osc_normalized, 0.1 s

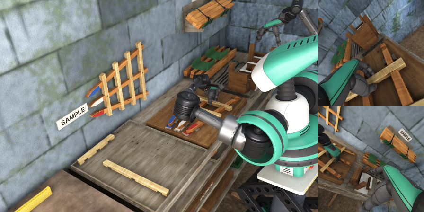R 356 -398 345, 0 0 -100, 100 0 0, 96, tips 15 -12 123, 21 106 124, 4 106 125, -13 107 122, -28 104 102. L 513 -152 49, 3 -5 -100, -18 98 -5, 16, tips 15 -30 124, 25 -61 125, 7 -61 125, -10 -43 56, -22 -41 51. Base. Camera -322 1020 959, 62 -57 -54, -71 -70 -6

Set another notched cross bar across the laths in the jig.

[0.000, 0.000, 0.000, 0.000, 0.000, 0.000, -1.00, 0.000, 0.000, 0.000, 0.000, 0.000, 0.000, 0.000, 0.000, 0.000, 0.000, 0.000, 0.000, 0.000, 0.000, 0.000, 0.000, 0.000, 0.014, 0.000, 0.000, 0.000, 0.97, 0.000, 0.000, 0.000, 0.000, 0.000, 0.000, 0.000, 0.000, 0.000, 0.000, 0.000, 0.000, 0.000, 0.000, 0.000, 0.000, 0.000, 0.000]
